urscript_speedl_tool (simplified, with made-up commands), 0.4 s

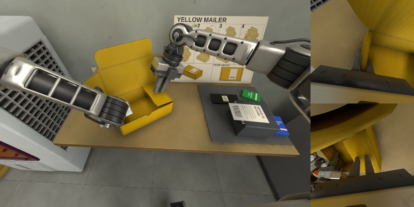R 13 356 373, -33 93 -18, 87 37 31, 15. L -163 426 292, -28 82 49, 86 0 51, 9. Base. Head -6 50. Camera 448, 0 76 64, 100 0 0

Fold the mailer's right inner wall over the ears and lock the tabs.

right: speedl(in_tool([0.006, 0.008, -0.017, -0.51, 0.06, -0.18]), a=5)
right: rq_move(228)
left: speedl(in_tool([0.000, 0.000, 0.000, 0.00, 0.00, 0.00]), a=5)
left: rq_move(255)
set_base([0.000, 0.000, 0.000])
set_head([0.00, 0.00])
